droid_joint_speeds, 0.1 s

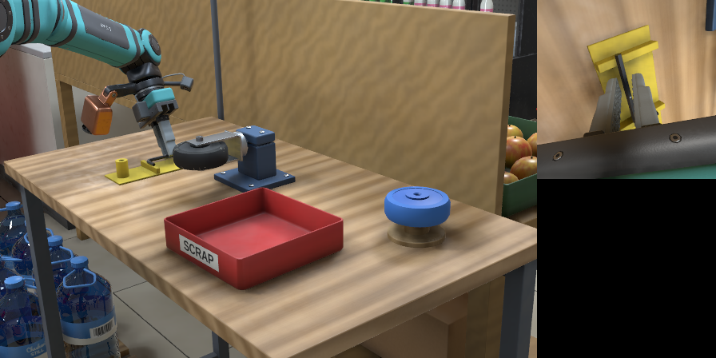R joints -60 13 97 -23 89 -138, 456 518 26, 19 -46 -87, 34 -80 50, 14. Camera 330 -959 481, 21 92 -34, 97 -23 -4

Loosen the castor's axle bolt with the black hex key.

[0.00, 0.01, 0.00, 0.00, 0.01, 0.00, 1.00]
